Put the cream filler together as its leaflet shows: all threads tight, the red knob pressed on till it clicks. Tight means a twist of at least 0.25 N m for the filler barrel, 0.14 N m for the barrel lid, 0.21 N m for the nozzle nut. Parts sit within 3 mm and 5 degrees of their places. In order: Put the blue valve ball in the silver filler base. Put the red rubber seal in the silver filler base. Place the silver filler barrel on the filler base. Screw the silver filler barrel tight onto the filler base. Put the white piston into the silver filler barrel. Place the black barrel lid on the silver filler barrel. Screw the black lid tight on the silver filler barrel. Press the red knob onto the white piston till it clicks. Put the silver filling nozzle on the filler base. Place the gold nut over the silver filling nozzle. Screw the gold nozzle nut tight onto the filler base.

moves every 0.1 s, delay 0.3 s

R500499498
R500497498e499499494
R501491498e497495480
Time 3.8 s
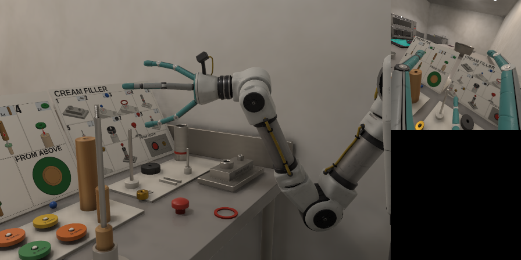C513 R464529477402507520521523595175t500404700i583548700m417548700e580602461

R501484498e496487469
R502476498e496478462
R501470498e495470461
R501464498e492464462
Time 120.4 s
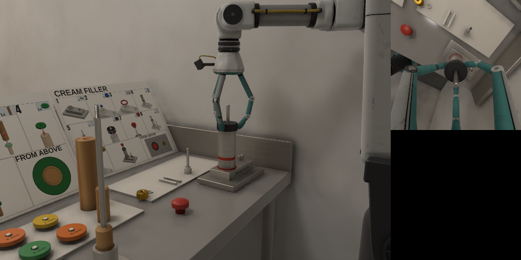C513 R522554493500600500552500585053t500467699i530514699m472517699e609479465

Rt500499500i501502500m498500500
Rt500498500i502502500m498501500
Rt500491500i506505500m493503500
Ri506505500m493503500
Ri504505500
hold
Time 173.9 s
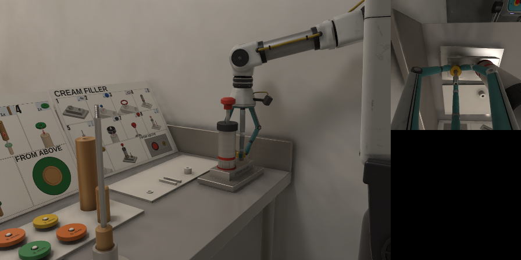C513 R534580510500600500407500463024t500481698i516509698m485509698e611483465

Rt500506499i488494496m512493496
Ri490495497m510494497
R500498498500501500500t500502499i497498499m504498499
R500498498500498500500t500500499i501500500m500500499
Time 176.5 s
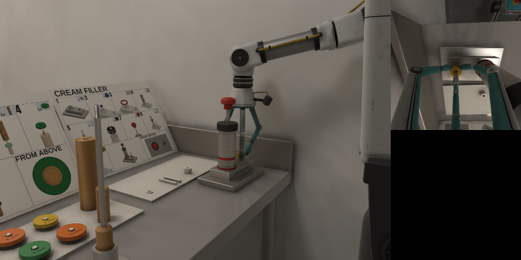C513 R534580510500600500417500444029t500478698i519510699m482510699e611483464

R500499498500445500500t500497501m500501500
R500499498500470500500t500503499i494496498m506497498
R500499498500507500500t500510497i487492495m513493495
R500498499500539500500t500512496i484490493m516491494
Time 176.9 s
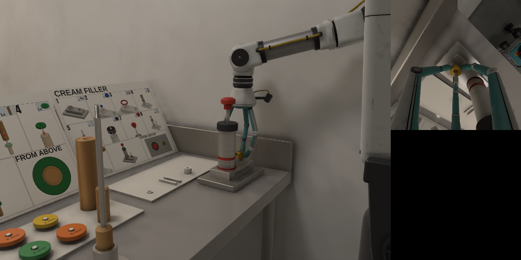C513 R534579510500600500479500402029t500478699i518511699m483509699e611483464

R500498499500561500500t500506499i490494497m510495497
R501498499500571500500i489496497m509494497e498499501
R501498499500574500500t500505499
R501498498500572500500t500504499i492497498m506495498
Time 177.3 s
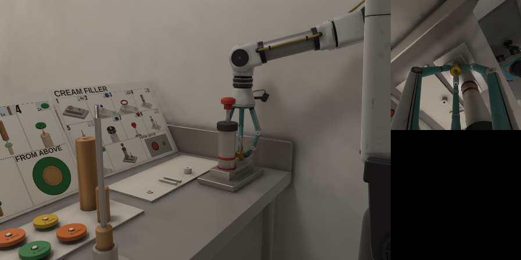C513 R534580510500600500481500402024t500480698i517509699m485509698e611483464

R501498498500554500500t500501499i497498499m502499499
R501498498500530500500t500499500i501500500m500501500
R501498498500493500500t500499500i502500500m500501500
R500498498500461500500t500498500i502501500m499500500
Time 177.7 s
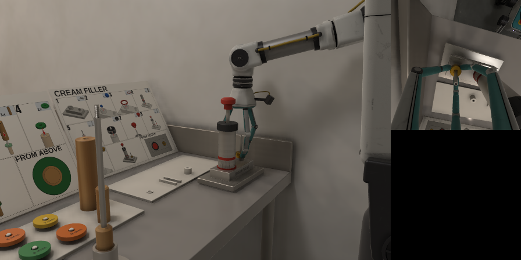C513 R534580510500600500418500442025t500480699i517509699m485509699e611483464

R500498498500439500500t500498500i502501500m499500500
R500499498500429500500t500501500i499500500m501499499
R500499498501426500500i499500500m502499499
R500499499501428500500t500500501i498500501m501499501e498498501
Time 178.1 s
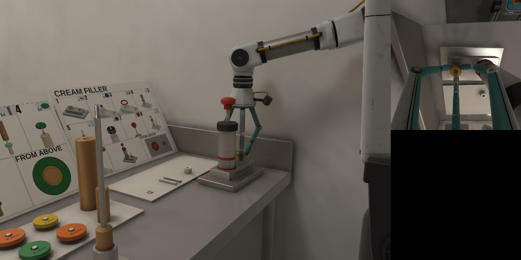C513 R534579510500600500413500452029t500479698i519509699m483511699e611483464

R500498499501446500500t500502501i498499501m498501501
R500498499500471500500t500502500i496498499m503498500
R500498499500507500500t500507498i490494496m509494497
R500499498500539500500t500507497i488493495m511494496
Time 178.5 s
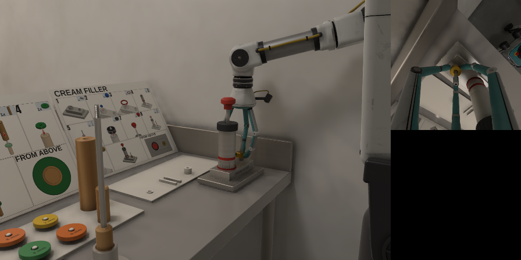C513 R534580510500600500470500405029t500478699i518510699m483510699e611483464

R500498498500560500500i489494496
R500498498500571500500
R500498499500574500500m508494497
R501498498500572500500
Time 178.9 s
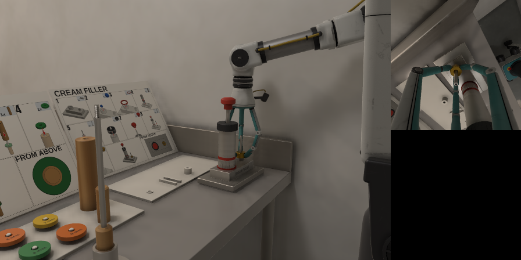C513 R534580510500600500481500402025t500481699i517509699m485509699e611482464

R501498498500553500500
R501498498500532500500
hold
hold
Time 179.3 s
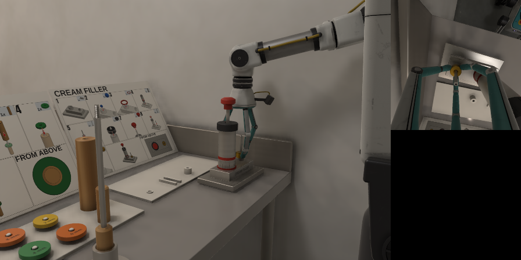C513 R534580510500600500418500442025t500481698i517509699m485509699e611483464

hold
hold
R500498498500501500500t500504499i493496498m507496498
R500498498500498500500t500501499i498499499m502499499
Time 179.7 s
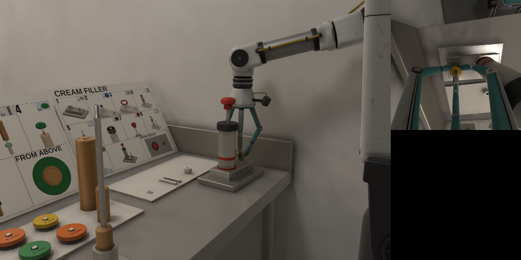C513 R534580510500600500406500467025t500481698i516509699m484509699e611483464

R500498498500479500500t500499500i501500500m499500500
R500498498500456500500t500499500i501501500m499501500e498497501
R500498498500438500500t500498500i502501500m499501500
R500498499501429500500t500500499i501500500m501500500
R500498499501426500500t500501500i500499500m501500500
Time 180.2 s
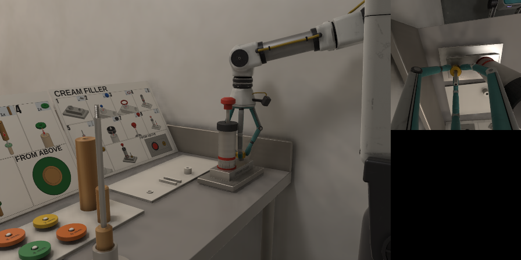C513 R534580510500600500407500463027t500480698i517510699m483509699e611483464

R501498499501428500500t500499502i498499501
R501498498500446500500t500501502m501499501
R500498498500471500500t500503501i500501500
R500498498500507500500t500502499i495497498m503498499
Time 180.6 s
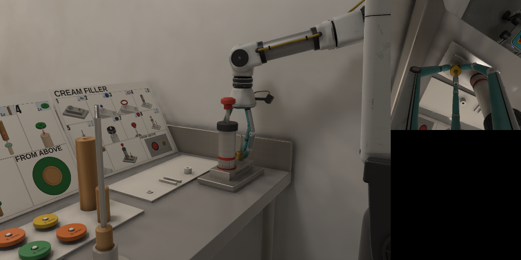C513 R534580510500600500461500408029t500479698i519510699m483510699e611483464

R500499499500539500500t500506497i489493496m510495496
R500499498500560500500t500511496i483490494m516492494
R500498499500570500500t500512496i482492494m515490494
R500498499500574500500e498498501
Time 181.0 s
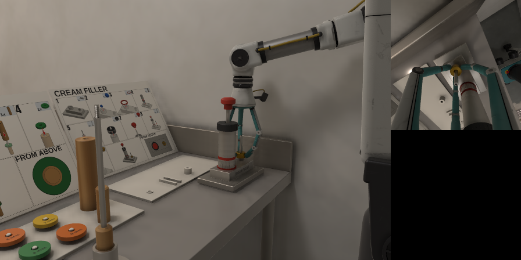C513 R534580510500600500492500400027t500480700i518510700m483509700e611483464

R500498499500572500500t500508498i487495496m511492496
R500498498500555500500t500503500i496498499m504498499
R500498498500530500500t500499500i501500500m500501500
R501498498500493500500t500499500i501500500m499501500
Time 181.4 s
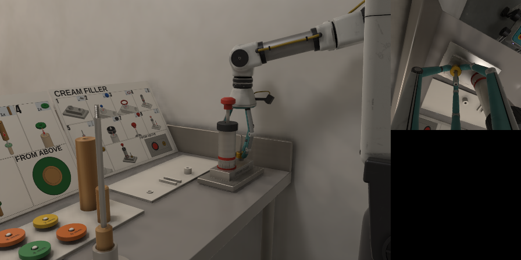C513 R534580510500600500431500427024t500481698i516508699m485509699e611483464

R501498498500461500500t500498500i501501500m498501500
R501498498500440500500t500498500i502501500m498501500
R500499498500430500500t500500499i500500499m500500499
R500499499501426500500t500501500
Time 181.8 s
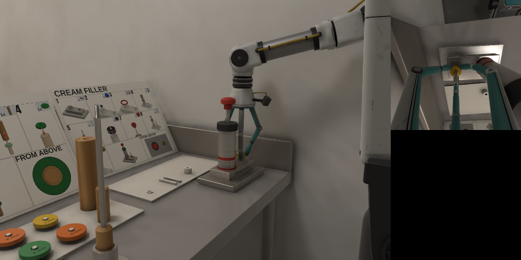C513 R534580510500600500408500462028t500479699i518509700m484510699e611483465

R500499499501428500500t500501501i497500500m501499500
R500498499501445500500t500502501m501499501
R500498498500470500500t500503501i501501501
R500498498500507500500t500503499i495497498m504497499
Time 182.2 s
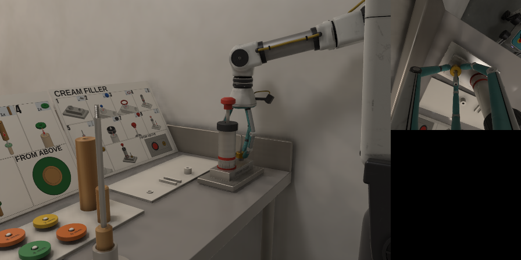C513 R534580510500600500461500408029t500478698i519509699m483510698e611483464

R500499498500539500500t500507497i489493496m510494496
R500499498500561500500t500504498i493496497m506497497e497500501
R500498498500571500500t500505499i492497498m506496498
R500498499500574500500t500506498i490496497m507495497
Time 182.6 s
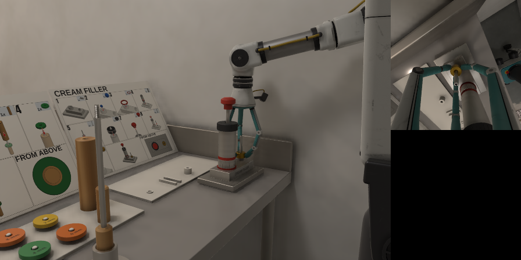C513 R534580510500600500492500400027t500480700i518510700m483510699e611483464

R500498498500572500500i492497498m506496498
R501498498500554500500t500502499i497499499m502499499
R500498498500530500500t500499500i501500500m500501500
R500498498500493500500t500498500i502501500m499501500
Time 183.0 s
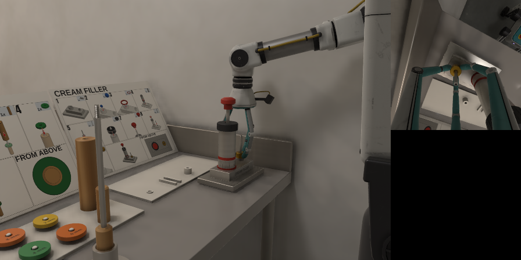C513 R534580510500600500424500435025t500481698i517509699m484509698e611483464

R500498498500461500500t500498500i502501500m498501500
R500498498500439500500t500498500i502501500e498499501
R500498499500429500500t500501500i499500500m500499500
R501498499501426500500t500501500i500501500m499500500
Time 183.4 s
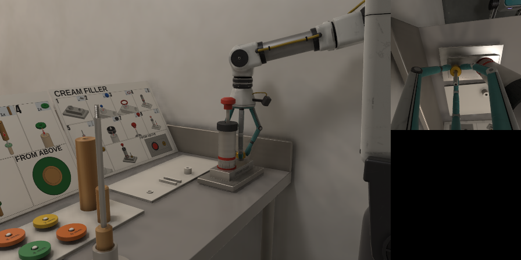C513 R534580510500600500409500458029t500479698i518509699m483511699e611483464

R501498499501429500500t500500501i498500501m500499501
R501499498500446500500t500502501i497499501m502499501
R500499498500471500500t500503501
R500499498500507500500t500503499i495497498m504498499
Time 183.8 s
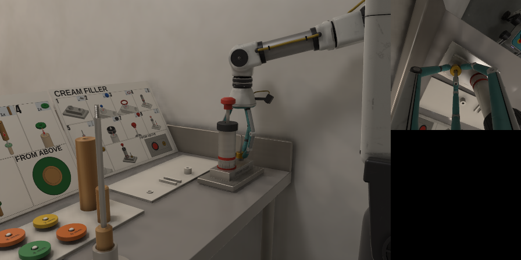C513 R534580510500600500461500408030t500479698i519510699m482510699e611483464

R500499499500538500500t500506498i490494496m509495497
R500499498500560500500t500508497i488493495m511494496e498499501
R500498499500571500500t500509497i488494496m510493496
R500498499500575500500
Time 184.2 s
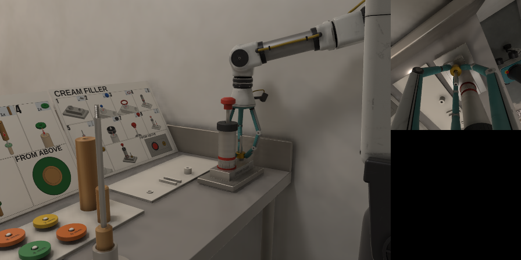C513 R534580510500600500492500400027t500480700i517510700m483510700e611483464

R500498498500572500500t500508498
R500498498500553500500
R500498498500531500500
hold
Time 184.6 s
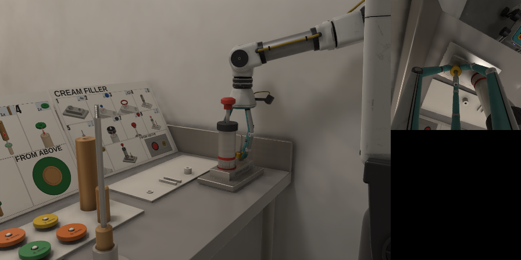C513 R534580510500600500424500435025t500481699i516509699m484509699e611483465

hold
hold
hold
R500498498501501500500t500506498i491496497m507495497
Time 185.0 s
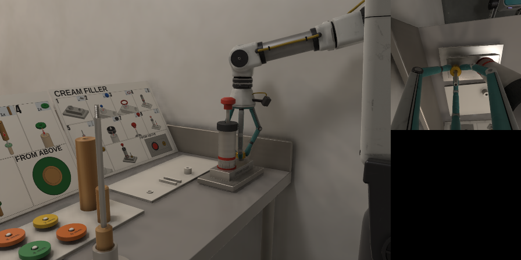C513 R534580510500600500406500465025t500481699i516509699m484509699e611483464

R500498498501498500500t500502499i497499499m502498499
R500498498501480500500t500499500i501500500m499500500
R501498498500457500500t500499500i501501500m499501500
R501498499500439500500t500498500i502501500m499501500
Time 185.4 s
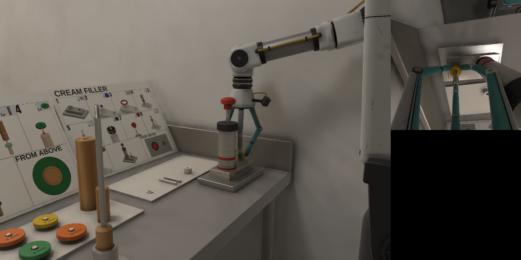C513 R534580510500600500406500467025t500480699i516509699m484509699e611483464

R501498499500429500500t500500499i501500500m500501500
R500498499500426500500t500500499e498498501
R500498498500428500500t500501501i498499500m501500500
R500498498500446500500t500501501i497499500m502499500
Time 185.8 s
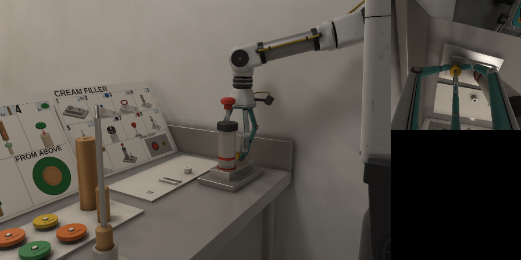C513 R534580510500600500436500424030t500478698i518510699m482510699e611483464

R500498498500470500500t500502501
R501499499500507500500t500501500i497498499m502499500
R500499499500539500500t500505498i492495497m507496498
R500499499500561500500t500508497i488492495m511493496
